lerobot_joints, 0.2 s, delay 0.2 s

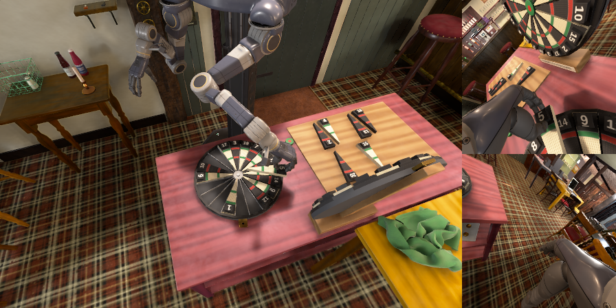R joints 91 22 -69 142 31 -107 4, 335 -267 184, 0 0 -100, 100 0 0, 96, tips 15 -12 123, 21 106 124, 4 106 125, -13 107 122, -28 104 102. L joints -25 66 89 90 -97 -69 58, 393 464 103, -1 0 -100, 46 -89 0, 21, tips 15 -28 124, 24 -64 125, 6 -64 125, -10 -42 56, -22 -42 51. Torso joints 600. Base. Camera 904 545 887, -49 -31 -82, -50 87 -3
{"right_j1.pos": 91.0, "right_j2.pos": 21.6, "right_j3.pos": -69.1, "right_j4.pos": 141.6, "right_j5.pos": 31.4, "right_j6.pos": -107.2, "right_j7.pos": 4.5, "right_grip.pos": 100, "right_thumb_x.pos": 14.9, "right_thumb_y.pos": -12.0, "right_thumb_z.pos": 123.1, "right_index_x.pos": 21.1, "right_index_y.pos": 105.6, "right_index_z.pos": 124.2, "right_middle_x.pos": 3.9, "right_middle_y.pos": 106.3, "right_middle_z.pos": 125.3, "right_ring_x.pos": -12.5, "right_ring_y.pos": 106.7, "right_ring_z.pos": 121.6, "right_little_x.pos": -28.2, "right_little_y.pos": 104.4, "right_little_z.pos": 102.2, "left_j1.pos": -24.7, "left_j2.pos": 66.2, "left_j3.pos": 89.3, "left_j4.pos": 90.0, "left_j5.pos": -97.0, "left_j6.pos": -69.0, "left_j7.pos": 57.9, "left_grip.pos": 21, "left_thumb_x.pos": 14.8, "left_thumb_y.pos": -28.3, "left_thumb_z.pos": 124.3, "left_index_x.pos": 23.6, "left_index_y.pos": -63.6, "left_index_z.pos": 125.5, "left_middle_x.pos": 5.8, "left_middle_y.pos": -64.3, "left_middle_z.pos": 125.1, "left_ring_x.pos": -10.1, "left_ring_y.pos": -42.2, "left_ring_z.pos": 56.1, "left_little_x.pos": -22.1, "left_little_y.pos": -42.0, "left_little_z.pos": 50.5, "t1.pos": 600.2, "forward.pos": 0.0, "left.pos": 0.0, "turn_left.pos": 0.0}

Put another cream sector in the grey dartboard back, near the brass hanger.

{"right_j1.pos": 90.8, "right_j2.pos": 21.8, "right_j3.pos": -68.9, "right_j4.pos": 141.6, "right_j5.pos": 31.6, "right_j6.pos": -107.3, "right_j7.pos": 4.7, "right_grip.pos": 100, "right_thumb_x.pos": 14.9, "right_thumb_y.pos": -12.0, "right_thumb_z.pos": 123.1, "right_index_x.pos": 21.1, "right_index_y.pos": 105.6, "right_index_z.pos": 124.3, "right_middle_x.pos": 3.9, "right_middle_y.pos": 106.3, "right_middle_z.pos": 125.3, "right_ring_x.pos": -12.6, "right_ring_y.pos": 106.7, "right_ring_z.pos": 121.6, "right_little_x.pos": -28.2, "right_little_y.pos": 104.3, "right_little_z.pos": 102.2, "left_j1.pos": -23.7, "left_j2.pos": 67.2, "left_j3.pos": 87.7, "left_j4.pos": 84.4, "left_j5.pos": -89.0, "left_j6.pos": -59.1, "left_j7.pos": 38.0, "left_grip.pos": 6, "left_thumb_x.pos": 17.9, "left_thumb_y.pos": -51.8, "left_thumb_z.pos": 116.5, "left_index_x.pos": 22.0, "left_index_y.pos": -51.7, "left_index_z.pos": 121.8, "left_middle_x.pos": 5.4, "left_middle_y.pos": -54.6, "left_middle_z.pos": 121.5, "left_ring_x.pos": -10.6, "left_ring_y.pos": -41.6, "left_ring_z.pos": 56.8, "left_little_x.pos": -21.4, "left_little_y.pos": -41.2, "left_little_z.pos": 50.8, "t1.pos": 599.7, "forward.pos": 0.0, "left.pos": 0.0, "turn_left.pos": 0.0}
